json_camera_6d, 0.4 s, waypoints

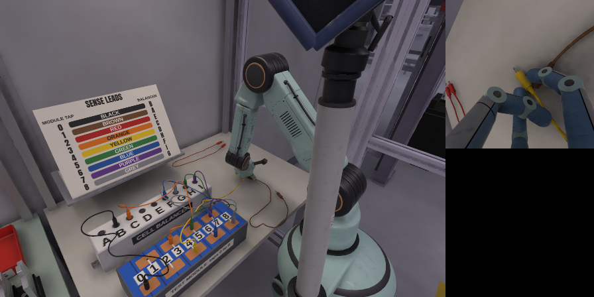R 123 111 1148, 26 30 92, -34 92 -20, 28, tips 0 28 102, 17 9 146, -16 9 147. Base. Camera 742, 3 -84 -54
{"arm": {"position": [0.123, 0.111, 1.148], "rotation": [0.904, 0.257, -0.341, -0.338, 0.919, -0.202], "gripper": 0.028, "thumb": [0.000, 0.028, 0.102], "index": [0.017, 0.009, 0.146], "middle": [-0.016, 0.009, 0.147]}, "base": [0.000, 0.000, 0.000]}

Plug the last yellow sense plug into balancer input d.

{"arm": {"position": [0.122, 0.115, 1.152], "rotation": [0.906, 0.254, -0.338, -0.340, 0.913, -0.225], "gripper": 0.029, "thumb": [0.000, 0.028, 0.102], "index": [0.016, 0.013, 0.148], "middle": [-0.017, 0.010, 0.147]}, "base": [0.000, 0.000, 0.000]}
